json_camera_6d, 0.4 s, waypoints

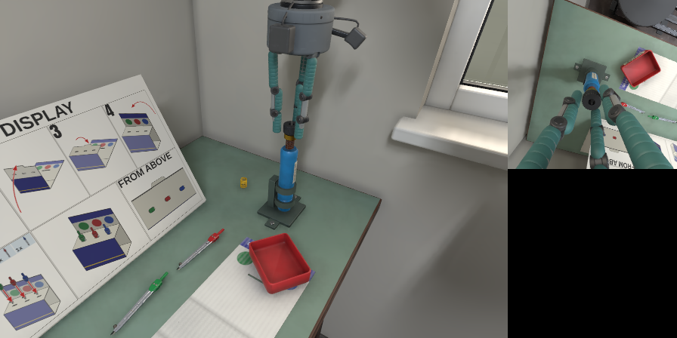R 68 -81 596, -2 83 56, 49 50 -72, 35. Base. Camera 1258, 2 -83 -56
{"arm": {"position": [0.068, -0.081, 0.596], "rotation": [0.874, -0.261, 0.411, 0.486, 0.496, -0.719], "gripper": 0.035}, "base": [0.000, 0.000, 0.000]}

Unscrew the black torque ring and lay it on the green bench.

{"arm": {"position": [0.068, -0.079, 0.597], "rotation": [0.924, 0.228, -0.308, -0.383, 0.512, -0.769], "gripper": 0.035}, "base": [0.000, 0.000, 0.000]}
